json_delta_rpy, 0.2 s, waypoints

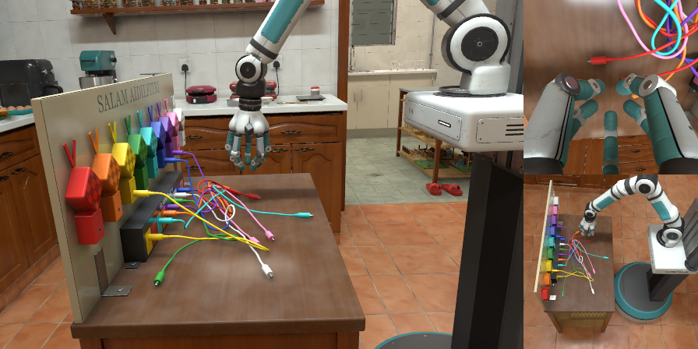R 566 -158 902, 9 -7 -99, 60 -79 11, 33, tips 0 -25 147, 23 -8 147, 15 20 146, -14 20 147, -23 -8 147. Base. Camera 515 908 1184, 1 -96 -28, -100 0 -4

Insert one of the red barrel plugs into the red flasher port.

{"arm": {"position": {"x": -10.1, "y": 0.5, "z": -19.0}, "rotation": {"roll": 1.8, "pitch": 7.3, "yaw": -13.9}, "thumb": {"thumb_x": 0.0, "thumb_y": -0.5, "thumb_z": 0.5}, "index": {"index_x": -0.1, "index_y": -0.1, "index_z": 0.0}, "middle": {"middle_x": -0.1, "middle_y": 0.4, "middle_z": -0.3}, "ring": {"ring_x": 0.0, "ring_y": -0.1, "ring_z": 0.0}, "little": {"little_x": -0.6, "little_y": 0.2, "little_z": -0.4}}, "base": {"forward": 0.1, "left": 0.0, "turn_left": 0.0}}
